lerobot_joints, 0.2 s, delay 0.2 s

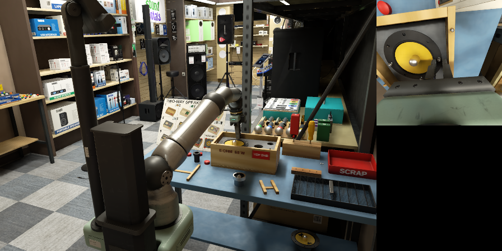R joints 18 61 31 46 -33 80 -85, 735 -104 120, 0 -10 -99, 100 0 0, 15. Torso joints 468. Base. Camera -688 -463 655, 86 40 -31, 40 -91 -4
{"j1.pos": 18.0, "j2.pos": 60.5, "j3.pos": 31.0, "j4.pos": 45.7, "j5.pos": -33.2, "j6.pos": 79.7, "j7.pos": -85.1, "grip.pos": 14, "t1.pos": 468.1, "forward.pos": 0.0, "left.pos": 0.0, "turn_left.pos": 0.0}

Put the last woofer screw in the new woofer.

{"j1.pos": 18.3, "j2.pos": 58.8, "j3.pos": 30.6, "j4.pos": 44.5, "j5.pos": -33.7, "j6.pos": 81.1, "j7.pos": -87.2, "grip.pos": 14, "t1.pos": 468.1, "forward.pos": 0.0, "left.pos": 0.1, "turn_left.pos": 0.0}
